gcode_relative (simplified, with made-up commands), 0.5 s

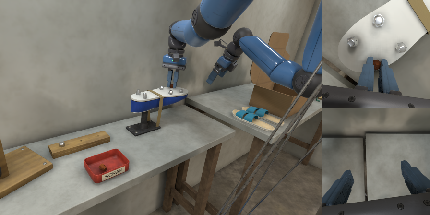R 433 -383 193, 43 -21 -88, -7 -98 20, 94. L 537 -176 166, -1 0 -100, 90 44 0, 15. Camera 36 544 431, 55 -73 -40, -77 -64 10

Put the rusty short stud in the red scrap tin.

T2 G91 G1 X-0.1 Y-0.1 Z1.2 A0.0 B-0.1 C59.9 S0.0
